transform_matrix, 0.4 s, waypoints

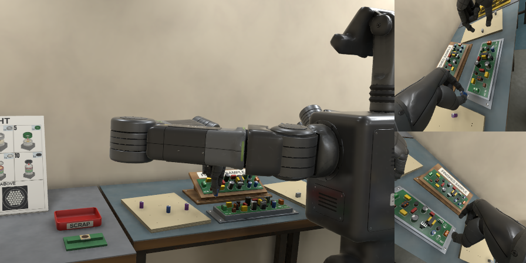R 458 -46 922, 2 0 -100, 99 10 2, 24, tips 15 19 124, 15 74 125, 6 43 74, -10 40 66, -21 39 59. L 459 177 888, 1 -1 -100, -73 68 -1, 1, tips 15 -35 124, 16 -57 126, 6 -45 63, -10 -43 56, -22 -42 51. Camera -658 727 1301, 90 -38 -19, -38 -92 6
right matrix: -0.104 0.994 0.021 0.458 0.995 0.104 0.003 -0.046 0.000 0.021 -1.000 0.922; gripper: 0.024; thumb: 0.015 0.019 0.124; index: 0.015 0.074 0.125; middle: 0.006 0.043 0.074; ring: -0.010 0.040 0.066; little: -0.021 0.039 0.059
left matrix: -0.681 -0.732 0.011 0.459 -0.732 0.681 -0.005 0.177 -0.003 -0.011 -1.000 0.888; gripper: 0.001; thumb: 0.015 -0.035 0.124; index: 0.016 -0.057 0.126; middle: 0.006 -0.045 0.063; ring: -0.010 -0.043 0.056; little: -0.022 -0.042 0.051

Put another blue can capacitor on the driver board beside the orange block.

right matrix: -0.112 0.994 0.015 0.447 0.994 0.112 0.001 -0.150 -0.001 0.014 -1.000 0.942; gripper: 0.025; thumb: 0.015 0.020 0.124; index: 0.014 0.074 0.125
left matrix: -0.320 -0.947 0.019 0.445 -0.947 0.320 -0.003 0.064 -0.003 -0.019 -1.000 0.888; gripper: 0.000; thumb: 0.017 -0.052 0.118; index: 0.019 -0.039 0.119
